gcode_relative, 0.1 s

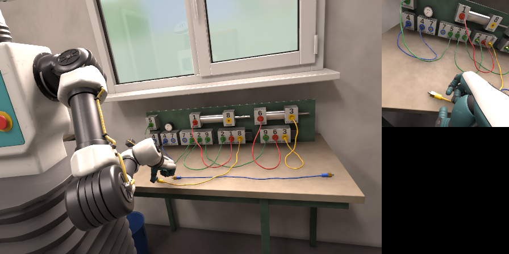R 235 -263 38, 18 31 -93, 86 -51 0, 14, tips 17 26 107, 17 68 108, 6 43 74, -10 40 66, -21 39 60. Base. Camera -542 -505 478, 95 10 -29, 6 -99 -14

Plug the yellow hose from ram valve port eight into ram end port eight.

G91 G1 X4.7 Y0.9 Z-4.2 A0.0 B0.0 C0.0 S14.6
M100 (thumb) 0.0 -0.9 0.0
